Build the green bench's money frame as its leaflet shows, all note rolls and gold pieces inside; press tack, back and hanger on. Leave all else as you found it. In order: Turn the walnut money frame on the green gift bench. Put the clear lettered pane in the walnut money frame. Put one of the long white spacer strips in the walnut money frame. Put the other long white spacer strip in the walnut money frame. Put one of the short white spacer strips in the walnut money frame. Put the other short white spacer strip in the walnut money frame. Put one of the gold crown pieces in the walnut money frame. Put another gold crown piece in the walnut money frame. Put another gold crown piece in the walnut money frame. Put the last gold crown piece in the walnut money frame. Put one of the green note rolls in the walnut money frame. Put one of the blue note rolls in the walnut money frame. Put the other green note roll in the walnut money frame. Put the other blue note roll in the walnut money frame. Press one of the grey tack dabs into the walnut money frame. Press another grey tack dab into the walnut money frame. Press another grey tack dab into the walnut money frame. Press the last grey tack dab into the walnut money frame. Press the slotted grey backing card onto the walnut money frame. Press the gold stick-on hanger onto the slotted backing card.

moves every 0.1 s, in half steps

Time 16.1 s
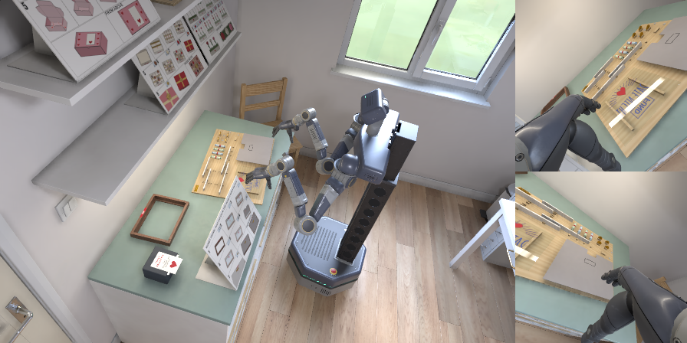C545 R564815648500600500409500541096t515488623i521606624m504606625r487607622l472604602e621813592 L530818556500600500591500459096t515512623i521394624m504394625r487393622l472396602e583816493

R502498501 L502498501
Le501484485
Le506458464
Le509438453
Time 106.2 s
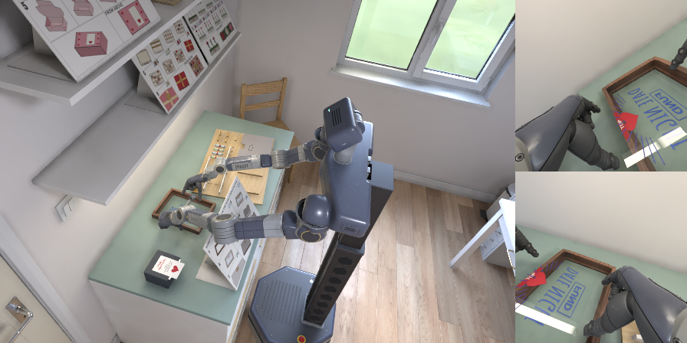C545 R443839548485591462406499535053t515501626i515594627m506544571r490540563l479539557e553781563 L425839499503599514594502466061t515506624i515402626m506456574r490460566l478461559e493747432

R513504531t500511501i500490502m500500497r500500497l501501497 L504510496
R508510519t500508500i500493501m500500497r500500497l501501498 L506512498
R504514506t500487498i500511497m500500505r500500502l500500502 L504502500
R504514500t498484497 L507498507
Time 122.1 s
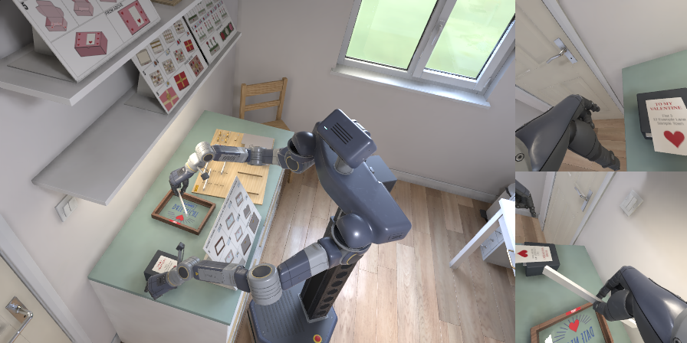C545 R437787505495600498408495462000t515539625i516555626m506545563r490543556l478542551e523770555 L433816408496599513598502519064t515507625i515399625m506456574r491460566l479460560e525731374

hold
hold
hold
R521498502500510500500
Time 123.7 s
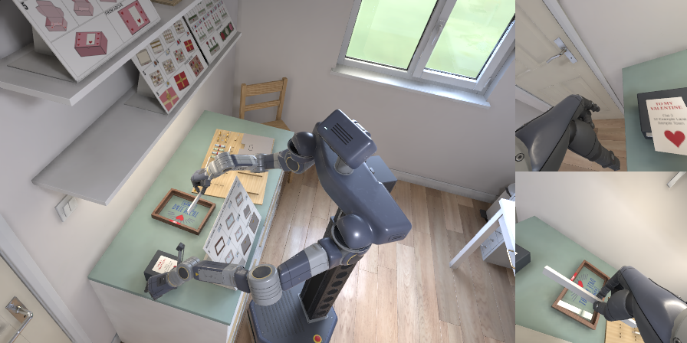C545 R460787509505600497409506540000t515539625i516555626m506545563r490543556l478542551e526777551 L433816407496599513598502519064t515507625i515399625m506456574r491460566l479460560e525731374

R500500509498536495500
R498498508498536495500
R498498508497536496500e476490486
R498498508497536496500e471464513
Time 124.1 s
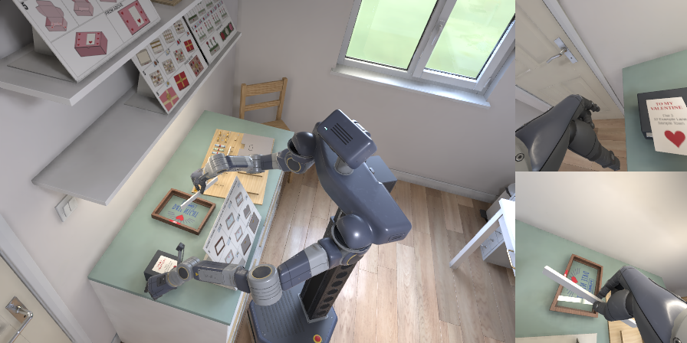C545 R459787511507600493423510563000t515539625i516555626m506545563r490543556l478542551e521776548 L433816407496599513598502519064t515507625i515399625m506456574r491460566l479460560e525731374

R498498508497536496500e467432539
R499498511497538496500e468420542
R501498512496538496500e473426531
R499502511495538497500e477440520
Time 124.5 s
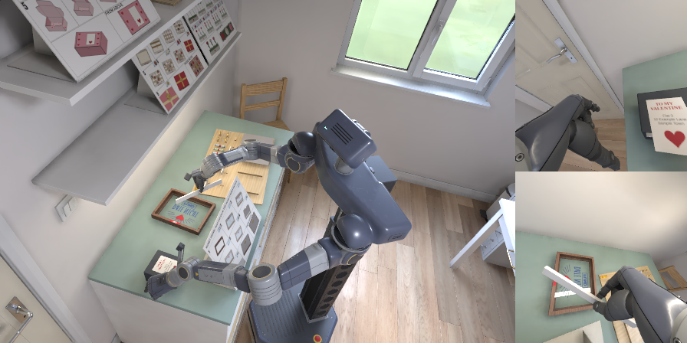C545 R459787513507599488445514582000t515539625i516555626m506545563r490543556l478542551e515761556 L433816407496599513598502519064t515507625i515399625m506456574r491460566l479460560e525731374

R496506509495536497500e479454510
R491512509495536497500e483472498
R487522509496536498500e485486490
R476544508496532498500e483484489
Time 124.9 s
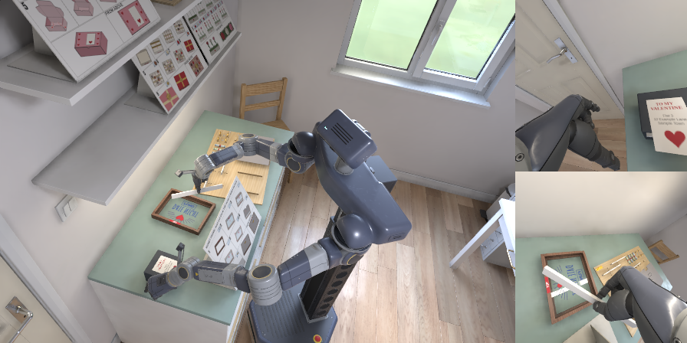C545 R456792515505598483469517594000t515539625i516555626m506545563r490543556l478542551e511754556 L433816407496599513598502519064t515507625i515399625m506456574r491460566l479460560e525731374

R463566506496530498500e480480490
R456580507496528500500t500510496i502489496e481498479
R452588507496524500500e481518466
R451592509497522501500
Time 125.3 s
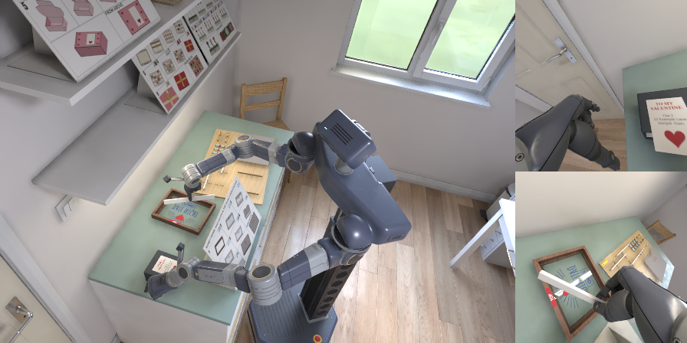C545 R445810517503598479489521597000t514538625i516554626m506545563r490543556l478542551e508753552 L433816407496599513598502519064t515507625i515399625m506456574r491460566l479460560e525731374

R452592507497524501500
R453588505497524501500
R457582505497520501500
R467564504497516501500
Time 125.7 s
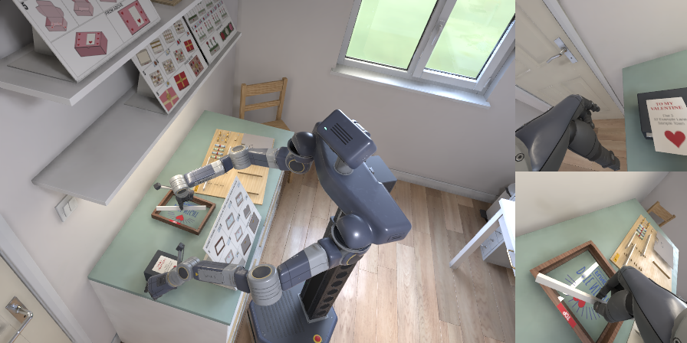C545 R434829519499597477506523597000t514538624i516554626m506545563r490543556l478542551e503760540 L433816407496599513598502519064t515507625i515399625m506456574r491460566l479460560e525731374

R480542504499510502500
R492520503499506502500
Rt502511497i501490497
hold
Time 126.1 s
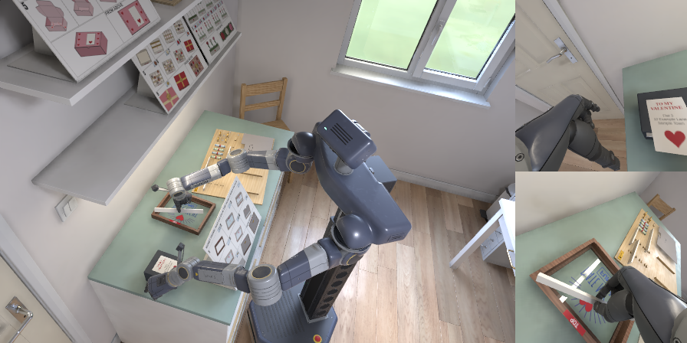C545 R432834519498597476510524597000t514538625i516554626m506545563r490543556l478542551e502761535 L433816407496599513598502519064t515507625i515399625m506456574r491460566l479460560e525731374

hold
hold
hold
hold
R504502497503508499500
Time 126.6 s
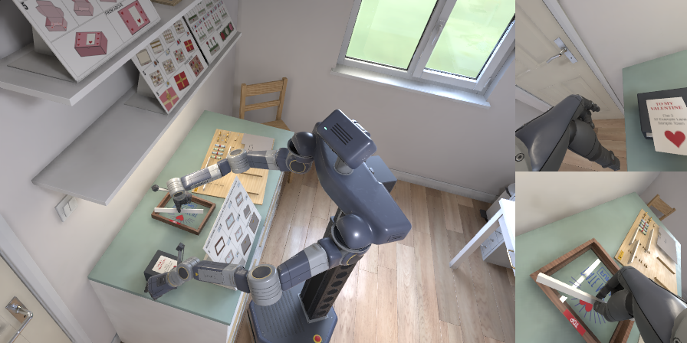C545 R432834519498597477510523597000t514539625i516554626m506545563r490543556l478542551e502761535 L433816407496599513598502519064t515507625i515399625m506456574r491460566l479460560e525731374

R503510495505516498500
R504516493506520496500
R505522494506520496500
R504526496504512497500t503510497i502490496
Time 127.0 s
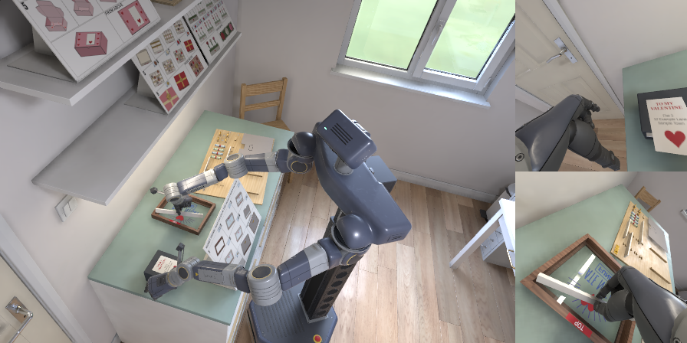C545 R432838518497598481524519595000t514539625i516554626m506545563r490543556l478542551e499761528 L433816407496599513598502519064t515507625i515399625m506456574r491460566l479460560e525731374

R504530497498506499500
R503524495490510502500
R501516489482516505500
R500508487478520505500
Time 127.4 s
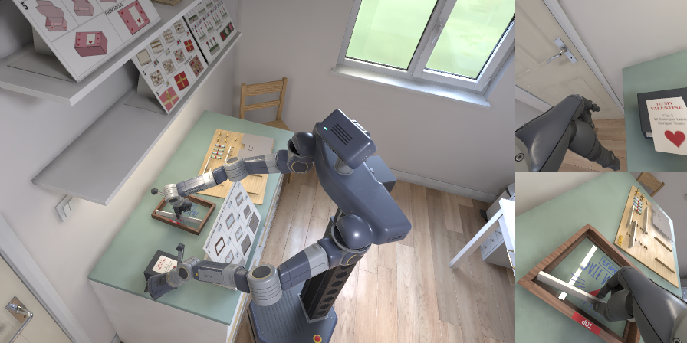C545 R431844516494596473532528590000t514538625i517554626m506545563r490543556l478542551e499762524 L433816407496599513598502519064t515507625i515399625m506456574r491460566l479460560e525731374

R500504487475522505500
R501502489471520508500
R502504492471518508500
R503502495479514507500
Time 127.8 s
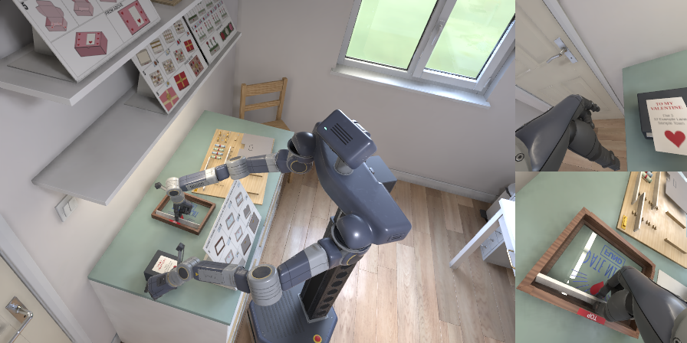C545 R431845513484588456543547577000t514538625i517554626m506545563r490543556l478542551e501765528 L433816407496599513598502519064t515507625i515399625m506456574r491460566l479460560e525731374

R503502495486508506500t502508498i501493498
R502500496492504503500t501503499i500498499
R501496498t500499500i500501500
R500492496t500498500i500502500
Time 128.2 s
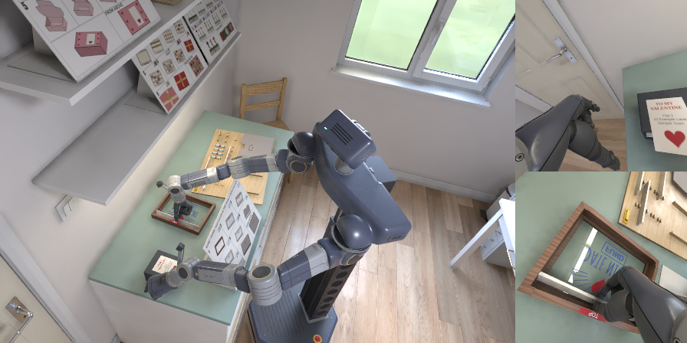C545 R430845513481585452544551573000t514537625i516556626m506545563r490543556l478542551e503766531 L433816407496599513598502519064t515507625i515399625m506456574r491460566l479460560e525731374

R500490496t500496500i500503500
R500490496t500495500i499504500
R498490495m500500502r500499502l500499501
R499494493t501492500i499505500m500497504r500497503l501497503
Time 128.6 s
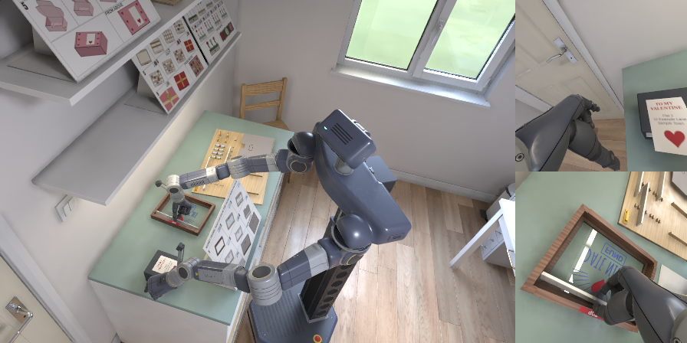C545 R429843512481586452544551574003t514535624i516560626m506545564r490542557l478541551e502765530 L433816407496599513598502519064t515507625i515399625m506456574r491460566l479460560e525731374

R501498489i500502499m500499507r500498506l501498505
R501502489t501492500i499503500m500500504r500499504l500499503
R500502491t500498500i499502500m500500502l500500502
R500498491t500501500m500500502r500500502l500500503
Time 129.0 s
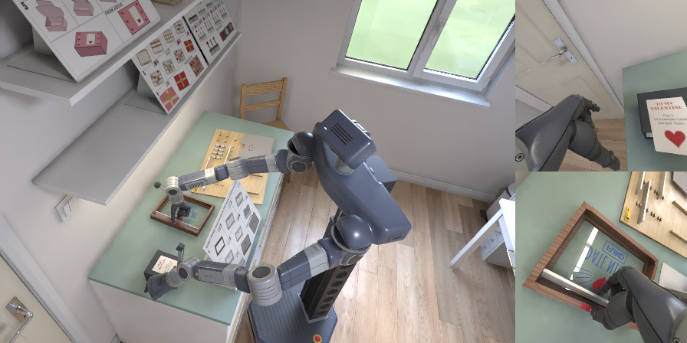C545 R428844510481586452544551574011t515528624i515564626m506543569r490541561l478539555e501765528 L433816407496599513598502519064t515507625i515399625m506456574r491460566l479460560e525731374

R500496491
R500496491t500502500m500500502r500500502l500500503
R502496492m500500502r500500502
R503498495t500501500m500500502r500500502
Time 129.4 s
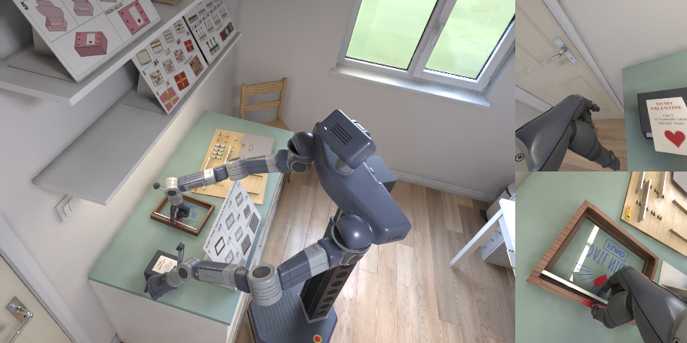C545 R428843508481586452544551574009t515530624i515564626m507543571r490541564l478539559e500764526 L433816407496599513598502519064t515507625i515399625m506456574r491460566l479460560e525731374

R504498500m500500502r500500502l501500501
R507492508m500500502
R509488513
R507478508m500501501
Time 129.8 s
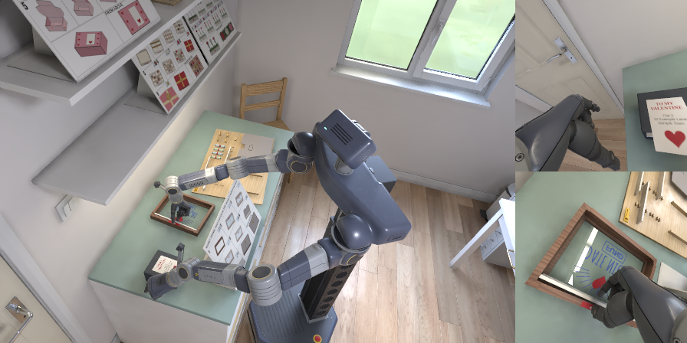C545 R428842510481586452544551574008t515530624i515564626m507543573r490541566l479539560e501764528 L433816407496599513598502519064t515507625i515399625m506456574r491460566l479460560e525731374

R507468504
R504466502e498488513
R504472502e495486511
R503482499
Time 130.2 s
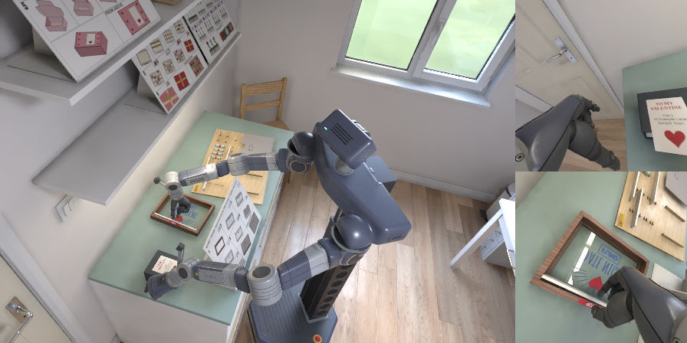C545 R429836510481586452544551574009t515530624i515564626m507544574r490541566l479539560e501763532 L433816407496599513598502519064t515507625i515399625m506456574r491460566l479460560e525731374

hold
hold
hold
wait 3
R498500499504498504500t500498500i500501500
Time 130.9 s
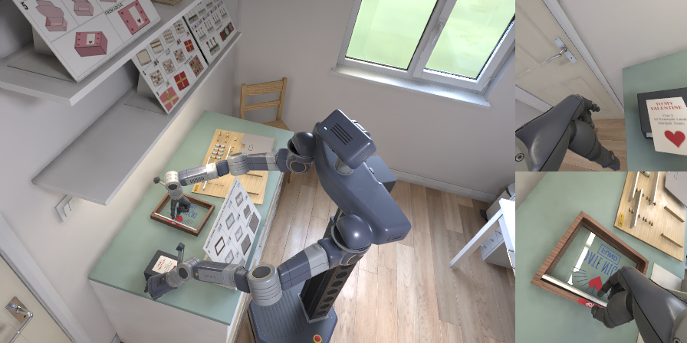C545 R428836510481586452544551574009t515530624i515564626m507544574r490541566l479539560e501763532 L433816407496599513598502519064t515507625i515399625m506456574r491460566l479460560e525731374

R489500499511496510500t500496500i500503500
R481502497516494517500i500504500
R477502497520494519500
R477504497522494520500t500496500i500504500
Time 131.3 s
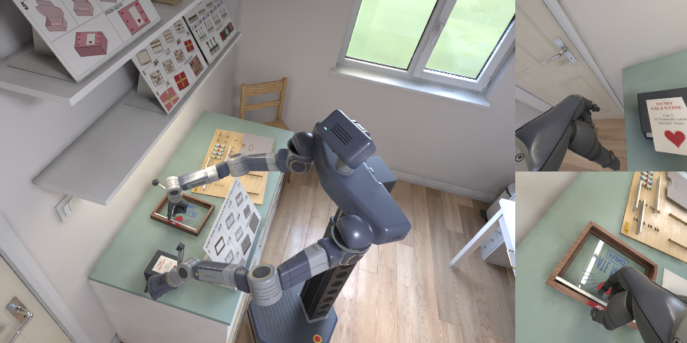C545 R423837510472588462535546582015t515526624i515568626m507544574r490541566l479539560e501763531 L433816407496599513598502519064t515507625i515399625m506456574r491460566l479460560e525731374

R474502498523494521500t500497500
R476502499521494521500t500495500i500504500
R476504499521494521500t500497500
R481508497519494516500t500496500i500504500
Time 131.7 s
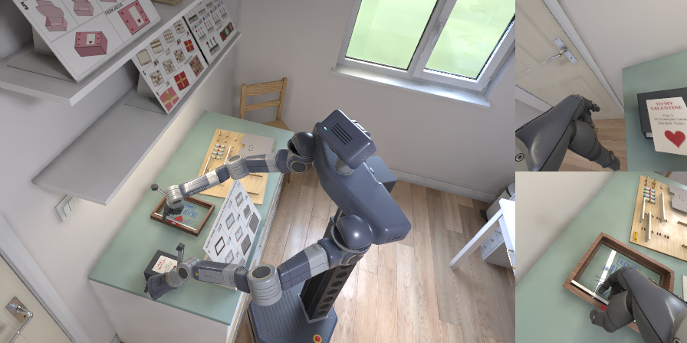C545 R417838510460588475524537590021t515522624i515572626m507544574r490541566l479539560e501764528 L433816407496599513598502519064t515507625i515399625m506456574r491460566l479460560e525731374

R487512498513496511500
R496520500505498507500
R502526501503500504500
R503526499
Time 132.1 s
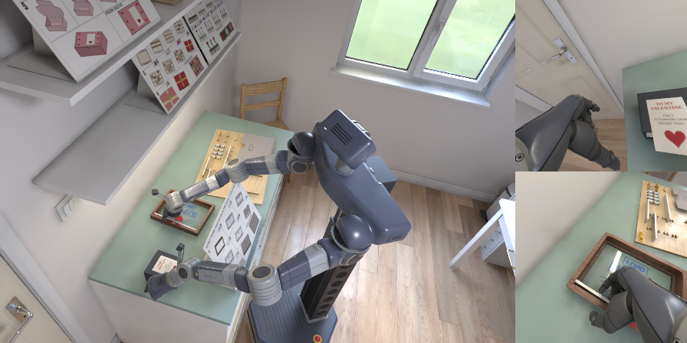C545 R415843511457588478522533592025t515520624i515574626m507544574r490541566l479539560e500765524 L433816407496599513598502519064t515507625i515399625m506456574r491460566l479460560e525731374

R503522499
R504512500
Rt500505500i499496500
Rt500513500i499489500
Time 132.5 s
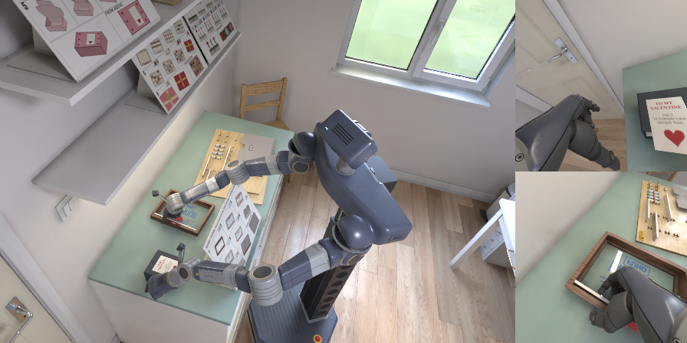C545 R415845511457588479522533592020t515522624i516569625m507544574r490541566l479539560e500765522 L433816407495599513598502519064t515507625i515399625m506456574r491460566l479460560e525731374

Rt500513500i500490500
Rt500505499i500498499
Rt501507498i501495498m500500497r500500498l500500498
Rt501510497i501492497r500500497
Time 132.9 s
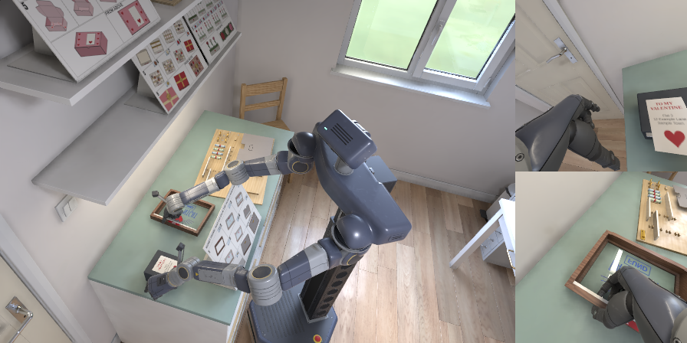C545 R415846511457588479522533592008t515531624i516562624m507544572r490541565l479539559e500766522 L433816407496599513598502519064t515507625i515399625m506456574r491460566l479460560e525731374

Rm500500497l501500497
Ri501492498m500500497r500500497
Rm500500497r500500497l501501497
Rm500500497
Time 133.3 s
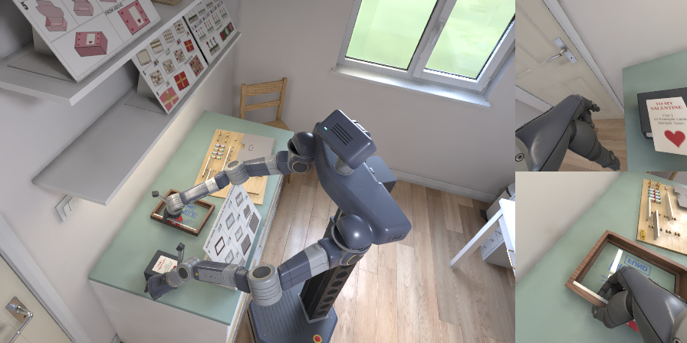C545 R415846511457588479522533592007t515531624i516561624m507544569r490541561l479540555e500766522 L433816407496599513598502519064t515507625i515399625m506456574r491460566l479460560e525731374

Ri501492498m500500497r500500497l500500498
Rm500500497l500500498
Rm500500497r500501497l500500498
Rm500500497l500501498
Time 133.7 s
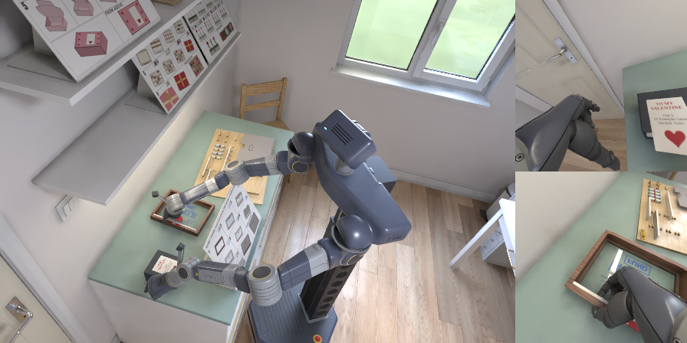C545 R415846511457588479522533592007t515531624i516561624m507544565r491541558l479540553e500766522 L433816407496599513598502519064t515507625i515399625m506456574r491460566l479460560e525731374

Ri501493498l500501498
Rm500501498r499501498
Rl500501499
Rr499501499
hold
Rr500501500
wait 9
Rt501510497
hold
hold
hold
hold
hold
hold
hold
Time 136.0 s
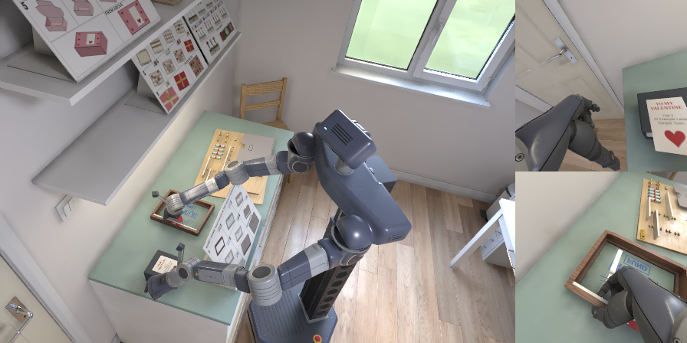C545 R415846511457588479522533592008t515531624i516561624m507545563r490543556l478542551e500766522 L433816407496599513598502519064t515507625i515399625m506456574r491460566l479460560e525731374

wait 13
Rt501507498i501495499
Rt500502500i500498500
Rt500499500i500501500
Rt500498500i500503500
Rt500497500i500504500
Rt500497500i499505501
Rt500497500i499506501
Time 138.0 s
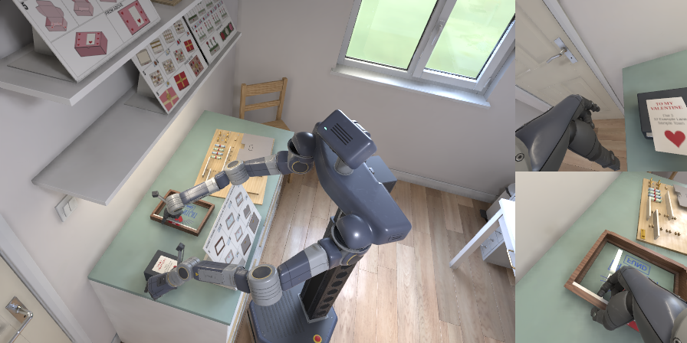C545 R415846511457588478522533592013t515526624i516562624m507545563r490543556l478542551e500766522 L433816407496599513598502519064t515507625i515399625m506456574r491460566l479460560e525731374

Ri499506501
Ri499507501
hold
Ri499507501
hold
R504498502i500507501
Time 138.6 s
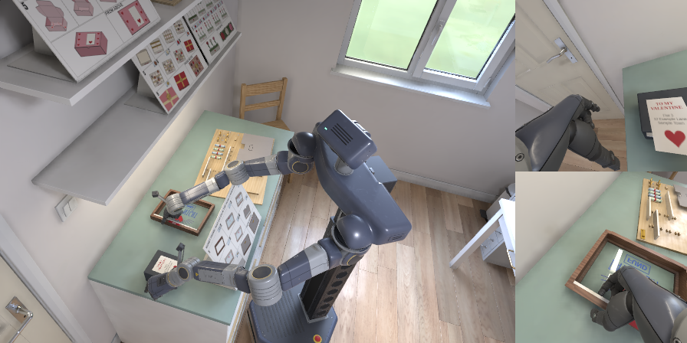C545 R415845510457588478521533592015t515525624i516565624m507545563r490543556l478542551e500766522 L433816407496599513598502519064t515507625i515399625m506456574r491460566l479460560e525731374

R504486502i500507502
R504470502i500507502
R502458501i500501501m500499502r500499502l500499501
R503460499t500499500i499498500m500499506r500497503l500498504e495482515
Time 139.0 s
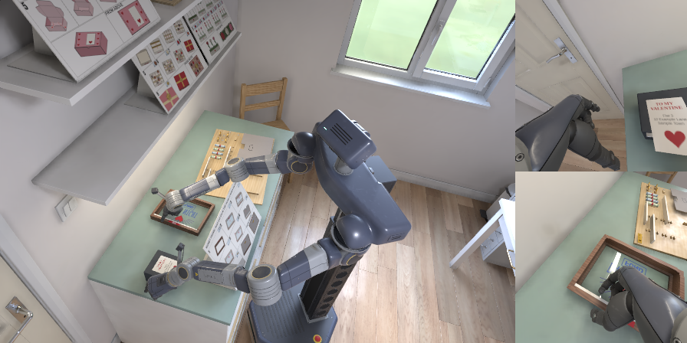C545 R415839511457588478522533592018t515525624i516571626m507545564r490542557l478541552e500765526 L433816407496599513598502519064t515507625i515399625m506456574r491460566l479460560e525731374

R503474499m499498507r500498506l500499503
Ri500499500m499499507r500499504l501499505
Rm500500502r500500503
Rm500500502r500500502l500500503
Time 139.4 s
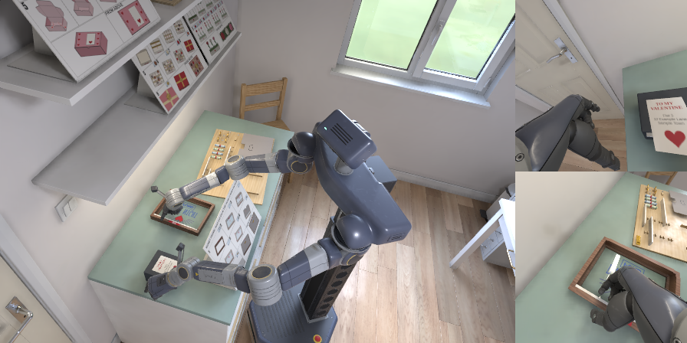C545 R415837511457588478522533592018t515524624i515570626m506543570r490540562l479540557e500763527 L433816407496599513598502519064t515507625i515399625m506456574r491460566l479460560e525731374

Rm500500502r500500502l500500502
Ri500501500r500500502l500500502
Rm500500502r500500502
Rm500501502r500500502
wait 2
R512486512501494498500i500499500
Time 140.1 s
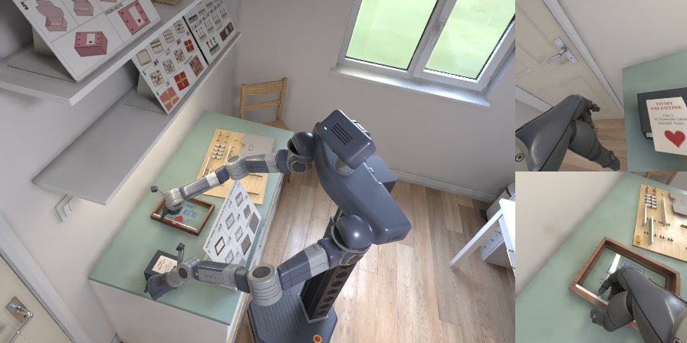C545 R415837511457588478522533592018t515524624i515571626m506544574r490540566l478540559e500763527 L433816407496599513598502519064t515507625i515399625m506456574r491460566l479460560e525731374

R520474528502488496500t501501500i500498500
R530458548504480496500t501500500
R539448566505472494500
R546444579506468492500
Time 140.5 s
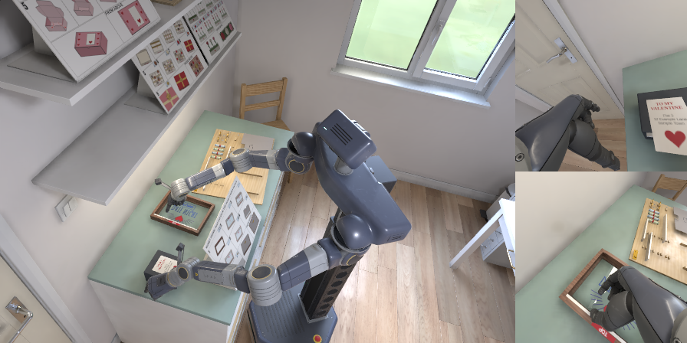C545 R421829521464590475509530595018t515524624i516569626m506544574r490540566l478540559e506763542 L433816407496599513598502519064t515507625i515399625m506456574r491460566l479460560e525731374

R549448582508466493500i500498500e550482588
R549456582508466493500t500505499i500494499m500500499r500500499
R549468580510464494500t500501500i500499500m500500501r500500501
R549478580510464494500m500500501
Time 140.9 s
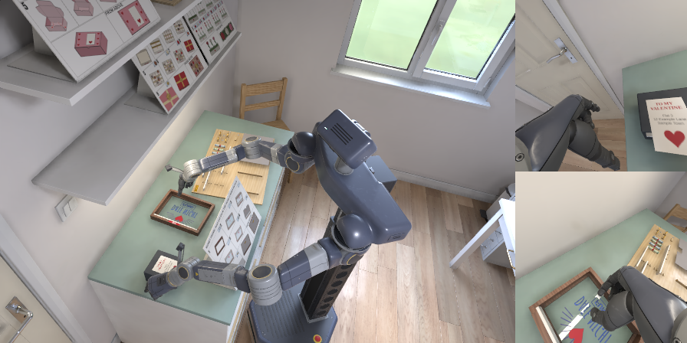C545 R432820539476593473485524596013t515527624i516566625m506544574r490540565l478540559e519760561 L433816407496599513598502519064t515507625i515399625m506456574r491460566l479460560e525731374

R549484582510466494500i499501500m500500501r500500501e562482555
R549490582510466494500t499500500i499500500e565480550
R549496582511464496500i500499500e567484545
R551498581511464496500t500501500
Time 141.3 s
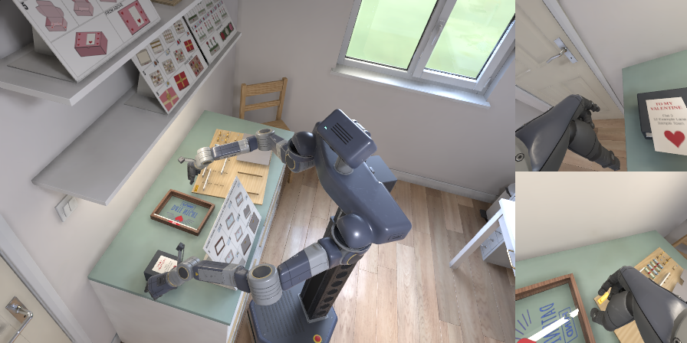C545 R442818557486596475461518590015t515526624i515567626m506544575r490540566l478540559e535756572 L433816407496599513598502519064t515507625i515399625m506456574r491460566l479460560e525731374

R551498581511464496500i500499500
R549496580513464497500
R551496581512464499500e566478524
R551498581512464499500t500501500e564476520
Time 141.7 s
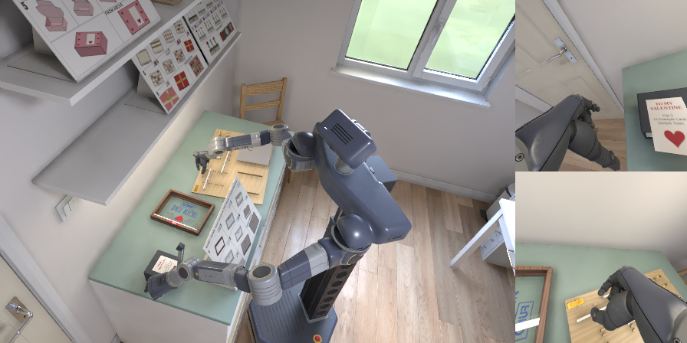C545 R453818576494598481438512578014t515526624i515567626m506544575r490540566l478540559e551753579 L433816407496599513598502519064t515507625i515399625m506456574r491460566l479460560e525731374

R551498581511464501500t500499500i500499500e562480515
R551502581513466502500t500504500i500495499m500500499r500500499e560484510
R551506581513466502500t500502500i500499500m499500500
R551514581513464502500t500504499i500496499m500500499
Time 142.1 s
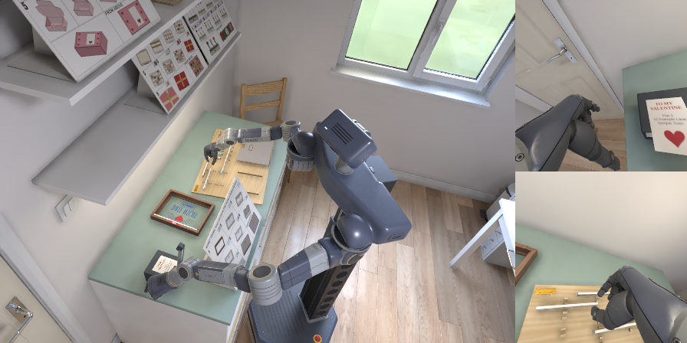C545 R464819594498599489420505559010t515529624i515564625m506544574r490540566l478540559e564749581 L433816407496599513598502519064t515507625i515399625m506456574r491460566l479460560e525731374

R552522579512464504500t500499500i500501500m500500501
R550532574510466503500t500500501e522496500
R546536570510468503500t500499501i500501501e504484504
R543538571511468505500t500502500i500498500m500500499e498502499
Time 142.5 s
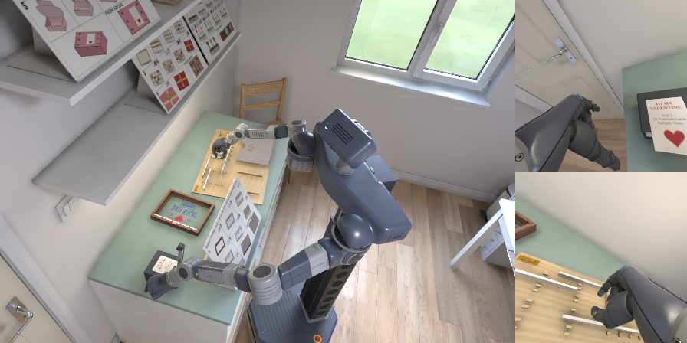C545 R475826612498600496407500538011t515529625i515565625m506544575r490540566l478540559e570748581 L433816407496599513598502519064t515507625i515399625m506456574r491460566l479460560e525731374

R543544571511468505500t500501500i500499500m500500499e494542486
R537540556507474504500e487558480
R529532537505480503500e484546483
R516518521504488502500
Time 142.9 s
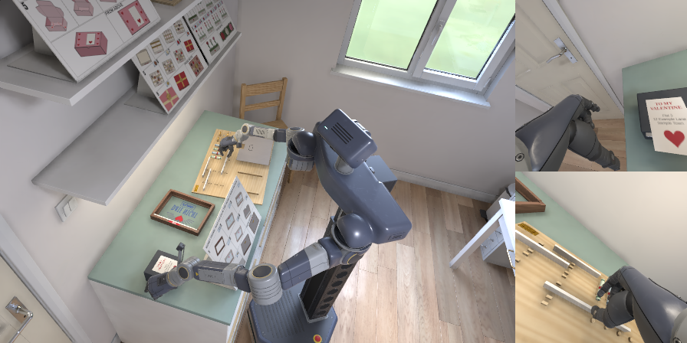C545 R482835625495600500402495519009t515530625i516564625m506544574r490540566l478540559e568757578 L433816408496599513598502519064t515507625i515399625m506456574r491460566l479460560e525731374

hold
R503498499502498501500
hold
hold
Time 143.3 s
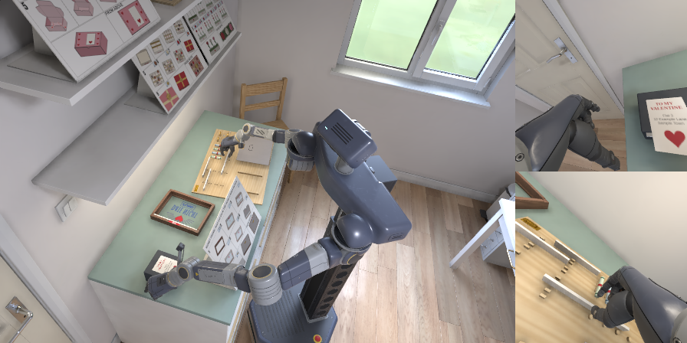C545 R483836626495600501402494517009t515530625i516564625m506544574r490540566l478540559e567758577 L433816407496599513598502519064t515507625i515399625m506456574r491460566l479460560e525731374

hold
hold
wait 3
R502496496
hold
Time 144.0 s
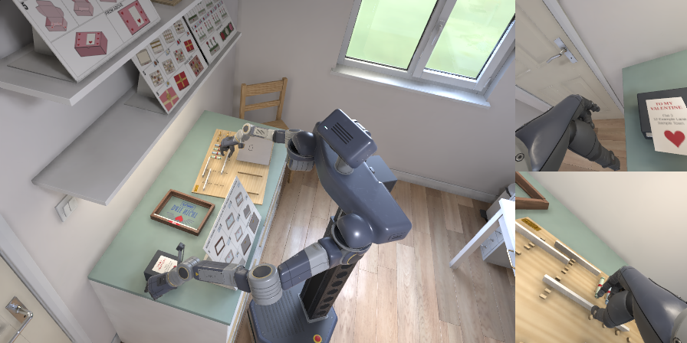C545 R483836626495600501402494517009t515530625i516564625m506544574r490540566l478540559e567758577 L433816407496599513598502519064t515507625i515399625m506456574r491460566l479460560e525731374

hold
R503500499
R504508502
R504520502
R503526499
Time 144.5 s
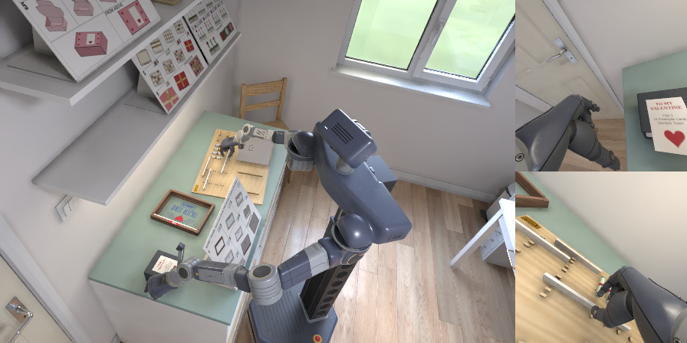C545 R483838626495600501402495517009t515530625i516564625m506544574r490540566l478540559e566760577 L433816407496599513598502519064t515507625i515399625m506456574r491460566l479460560e525731374

R503526499
R503524499
R503518499500500500500
R503508499
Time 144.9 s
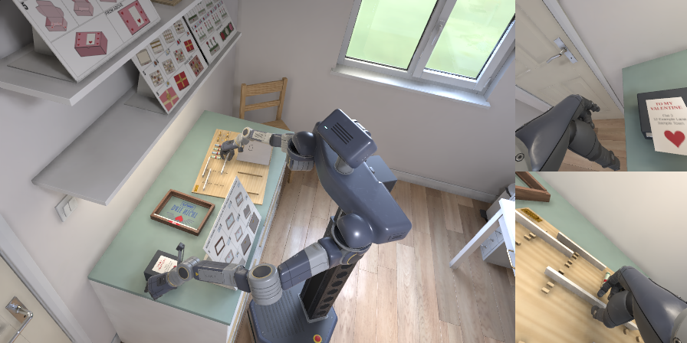C545 R483844626495600501402495517009t515530625i516564625m506544574r490540566l478540559e563763575 L433816407496599513598502519064t515507625i515399625m506456574r491460566l479460560e525731374

R503502499
hold
hold
Rt500505500i500496500
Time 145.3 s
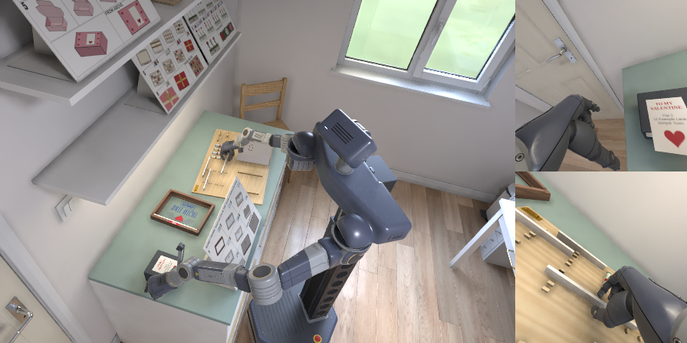C545 R483844626495600501402495517009t515530625i516563625m506544574r490540566l478540559e563764575 L433816407496599513598502519064t515507625i515399625m506456574r491460566l479460560e525731374

hold
Rt500506500i500495500
Rt500505500i501495500
Rt500505500i501495500
